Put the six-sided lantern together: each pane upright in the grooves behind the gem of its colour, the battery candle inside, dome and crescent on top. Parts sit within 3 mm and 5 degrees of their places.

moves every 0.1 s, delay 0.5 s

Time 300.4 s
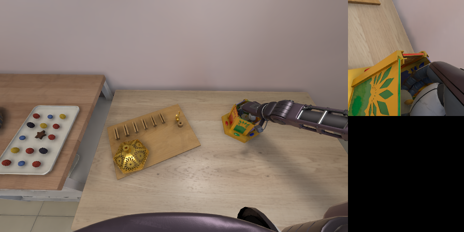C556 R578641342515598510452498588030t513516605i520560605m505560605r491536547l482535542e608559269 E500556

R499499499i499502500r500498506l501498505
R499492499r500499503l500499502
R499484500l501498503
R499475500r500500502
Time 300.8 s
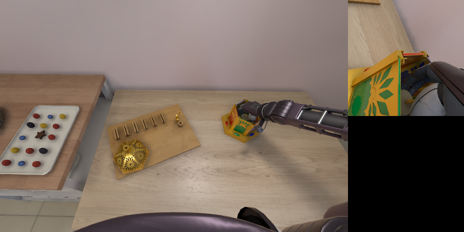C556 R578641342515598510452498588039t513512605i521564605m505564605r491536547l482535542e607559269 E500556

R499467499t500501500i500499500m500499500r500500504l501500503
R497464498500499501500t500506500i500497500m500497500r500500503
R493465497499498501500t500504500i500496500m500497500
R477472493498497501500t500506499m500497499
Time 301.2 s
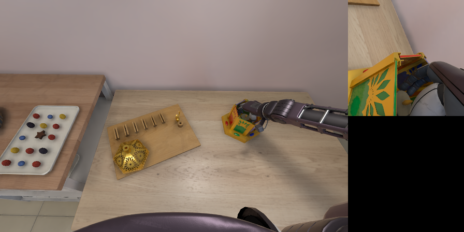C556 R578638342515598511452498588043t513511605i520567605m505567606r491534552l482533547e608557268 E500556

R461480488498495501500t500500499i500499500m500499500
R451490485499494501500t500499500
R449498484498495502500e493499515
R448501484498495502500e491499521
